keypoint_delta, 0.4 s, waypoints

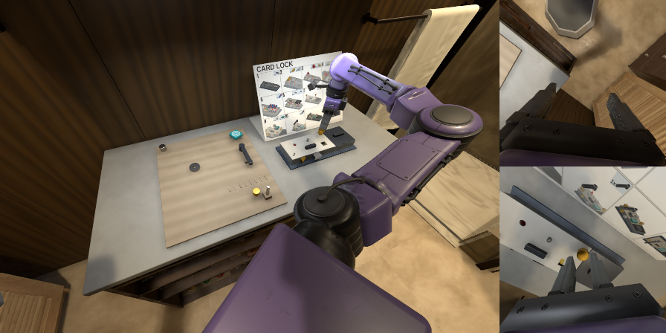R 300 451 614, 0 100 0, 41 0 91, 29. L -400 321 -14, 0 100 0, -60 0 -80, 94. Base. Head -53 49. Camera 549, 0 76 65, 100 0 0

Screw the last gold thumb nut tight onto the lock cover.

R495500503500499500500499500 L500500500 B497500500
